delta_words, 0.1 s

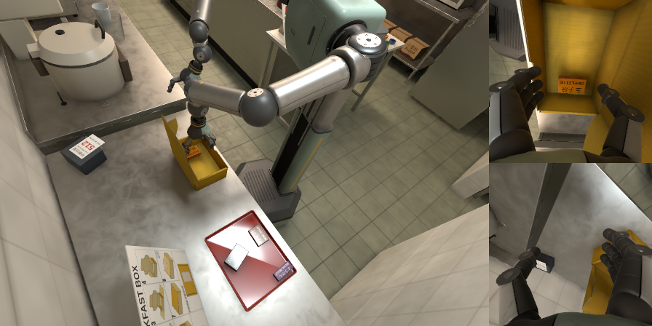R -181 793 902, -40 91 -15, 89 34 -31, 100, tips 0 -59 145, 23 58 147, 0 58 147, -23 58 147. L -77 860 671, 0 100 -1, -82 0 -57, 89, tips 0 54 145, 23 -52 147, 0 -52 146, -23 -52 147. Base. Camera 1780, 12 81 57, 99 -15 0

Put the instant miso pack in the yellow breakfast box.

R near 1 tipaway 0t500500500i500500500m500500500r500501500 L right 40 up 2 near 53 ccw 3 open 1t500500500i500500500m500500500r500500500 B500500500
